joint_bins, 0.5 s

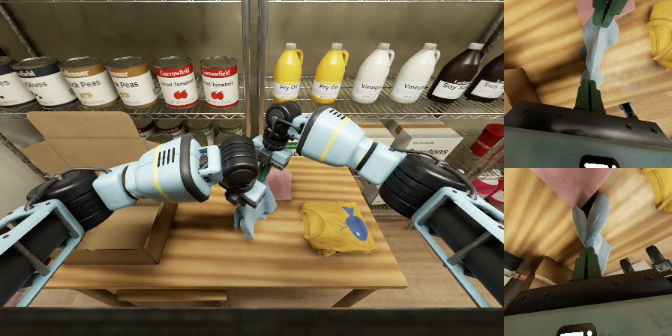R joints 84 13 -73 68 -96 89 84, 526 -30 994, -10 23 -97, -54 -83 -15, 2. L joints 80 17 -78 105 58 -99 47, 436 26 991, 26 1 -97, -54 -82 -15, 2. Torso joints 510. Base. Head 0 44. Camera 105 0 1439, 72 0 -69, 0 -100 0

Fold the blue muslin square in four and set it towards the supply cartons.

128 128 128 128 128 128 128 10 128 128 128 128 128 128 128 6 128 128 128 128 128 128
